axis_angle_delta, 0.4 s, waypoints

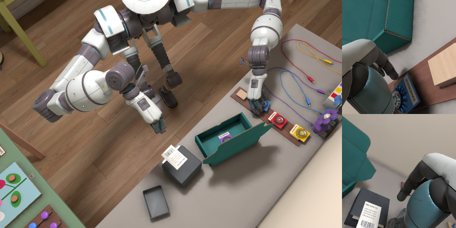R 723 -227 1190, 18 4 -98, 97 18 18, 22, tips 21 29 153, 22 87 155, 9 54 94. L 749 304 929, 39 30 -87, -61 79 0, 49, tips 22 -11 153, 22 -107 155, 8 -54 92. Base. Camera 1204 -339 2274, -41 15 -90, 46 89 -6

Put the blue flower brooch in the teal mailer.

right position: 0.0 0.0 0.0; thumb: -0.1 -0.1 0.0; index: -0.1 0.1 0.0; middle: 0.0 0.1 0.0
left position: 0.3 -0.3 0.0; gripper: 4.0; thumb: 0.0 -0.6 0.0; index: 0.0 0.7 0.0; middle: 0.0 0.0 0.0
base: 0.0 0.0 0.0
